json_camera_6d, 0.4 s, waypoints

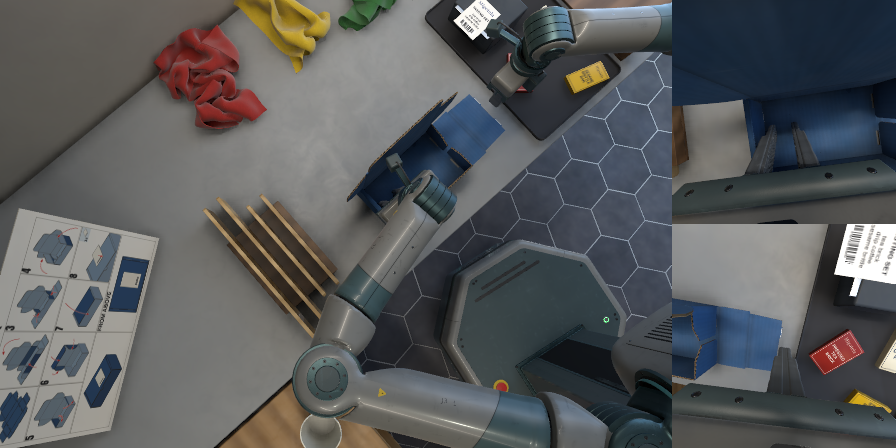R 354 -274 1085, -1 17 98, 72 -69 13, 0. L 122 -53 1093, -15 -5 99, 73 -68 7, 28. Base. Camera 1858, 0 -10 -99
{"right": {"position": [0.354, -0.274, 1.085], "rotation": [-0.698, -0.707, 0.116, 0.716, -0.686, 0.131], "gripper": 0.000}, "left": {"position": [0.122, -0.053, 1.093], "rotation": [-0.666, -0.733, -0.139, 0.731, -0.679, 0.071], "gripper": 0.028}, "base": [0.000, 0.000, 0.000]}

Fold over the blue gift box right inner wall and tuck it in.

{"right": {"position": [0.359, -0.274, 1.096], "rotation": [-0.783, -0.619, 0.062, 0.622, -0.779, 0.082], "gripper": 0.000}, "left": {"position": [0.122, -0.050, 1.110], "rotation": [-0.668, -0.732, -0.133, 0.731, -0.679, 0.069], "gripper": 0.028}, "base": [0.000, 0.000, 0.000]}
